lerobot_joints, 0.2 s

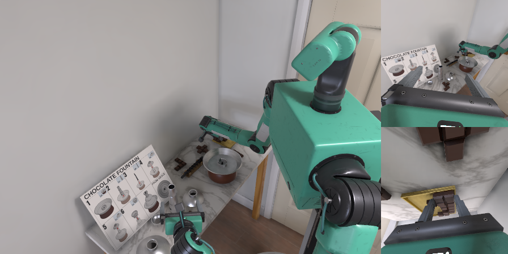R joints 0 23 43 67 -16 -82 88, 253 -775 34, -36 -39 -85, 75 -66 -2, 50. L joints 14 21 -20 118 -98 70 -53, 482 23 389, 10 -95 -29, -99 -7 -11, 110. Torso joints 855. Base. Camera 434 638 1163, -1 -81 -59, -100 5 -5
{"right_j1.pos": -0.2, "right_j2.pos": 23.1, "right_j3.pos": 43.1, "right_j4.pos": 67.2, "right_j5.pos": -15.5, "right_j6.pos": -81.9, "right_j7.pos": 87.9, "right_grip.pos": 45, "left_j1.pos": 13.5, "left_j2.pos": 20.5, "left_j3.pos": -19.8, "left_j4.pos": 118.1, "left_j5.pos": -98.1, "left_j6.pos": 69.9, "left_j7.pos": -53.1, "left_grip.pos": 100, "t1.pos": 855.2, "forward.pos": 0.0, "left.pos": 0.0, "turn_left.pos": 0.0}

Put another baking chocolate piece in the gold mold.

{"right_j1.pos": 0.0, "right_j2.pos": 23.1, "right_j3.pos": 43.0, "right_j4.pos": 66.4, "right_j5.pos": -15.7, "right_j6.pos": -81.3, "right_j7.pos": 88.2, "right_grip.pos": 42, "left_j1.pos": 13.5, "left_j2.pos": 20.5, "left_j3.pos": -19.8, "left_j4.pos": 118.2, "left_j5.pos": -98.1, "left_j6.pos": 69.9, "left_j7.pos": -53.1, "left_grip.pos": 100, "t1.pos": 855.2, "forward.pos": -0.1, "left.pos": 0.0, "turn_left.pos": 0.0}
